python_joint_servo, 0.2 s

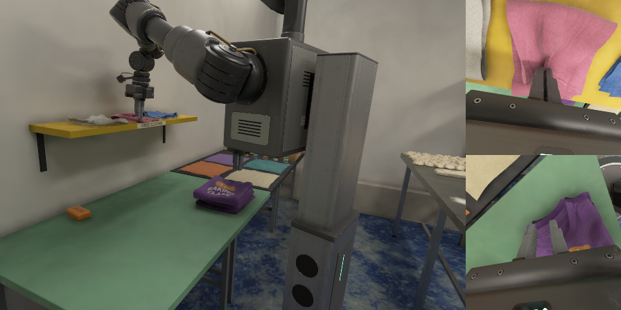R joints 94 35 -121 123 -64 -12 90, 412 -252 120, 0 0 -100, -99 11 0, 22. L joints 118 5 -122 70 -70 30 -9, 636 123 350, 10 3 -99, 29 -96 0, 3. Torso joints 776. Base. Camera -348 716 467, 62 -75 -23, -76 -64 6
right.servo_j([1.648, 0.619, -2.112, 2.144, -1.115, -0.209, 1.574])
right.gripper.move(0.022)
left.servo_j([2.051, 0.081, -2.135, 1.224, -1.225, 0.521, -0.155])
left.gripper.move(0.003)
torso.move(0.776)
base.move(0.000, 0.000, 0.000)

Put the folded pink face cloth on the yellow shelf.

left.servo_j([2.061, 0.091, -2.115, 1.266, -1.232, 0.507, -0.127])
left.gripper.move(0.001)
